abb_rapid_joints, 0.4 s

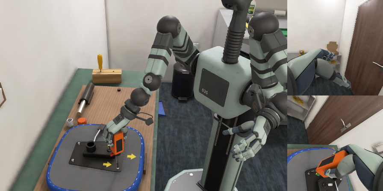R joints 143 -10 25 100 27 -3 18, 576 -63 243, 8 -2 -100, 99 -11 8, 36, tips 10 7 104, 18 55 105, 4 57 105, -10 58 103. L joints 170 -18 -66 144 -69 18 31, 434 312 468, 75 -47 -47, -61 -76 -23, 81, tips 13 10 103, 18 -89 104, 3 -89 105, -11 -90 102. Torso joints 761. Base. Camera 944 594 992, -49 -65 -58, -81 59 2
T_ROB_R: MoveAbsJ [142.7,-10.0,24.9,99.8,26.9,-3.1,18.4], vmax, fine, tool0;
T_ROB_R: g_MoveTo 36.2;
T_ROB_R: Set_thumb [10.2,7.3,104.2];
T_ROB_R: Set_index [18.2,55.4,105.4];
T_ROB_R: Set_middle [4.3,56.7,105.4];
T_ROB_R: Set_ring [-10.4,58.2,102.7];
T_ROB_L: MoveAbsJ [170.1,-17.9,-66.2,144.0,-69.0,18.3,30.7], vmax, fine, tool0;
T_ROB_L: g_MoveTo 80.6;
T_ROB_L: Set_thumb [12.6,10.3,103.3];
T_ROB_L: Set_index [17.8,-89.0,104.3];
T_ROB_L: Set_middle [3.3,-89.5,105.3];
T_ROB_L: Set_ring [-10.6,-90.1,102.1];
Set_torso [761.2];
Set_base [0.0,0.0,0.0];

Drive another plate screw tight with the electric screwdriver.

T_ROB_R: MoveAbsJ [143.6,-3.2,20.7,102.3,11.7,0.2,-5.3], vmax, fine, tool0;
T_ROB_R: g_MoveTo 21.3;
T_ROB_R: Set_thumb [17.3,38.9,98.4];
T_ROB_R: Set_index [17.0,37.4,98.5];
T_ROB_R: Set_middle [4.2,42.8,99.3];
T_ROB_R: Set_ring [-9.9,50.7,101.5];
T_ROB_L: MoveAbsJ [170.0,-17.7,-66.2,144.0,-69.0,18.4,30.6], vmax, fine, tool0;
Set_base [-0.2,-0.1,0.0];
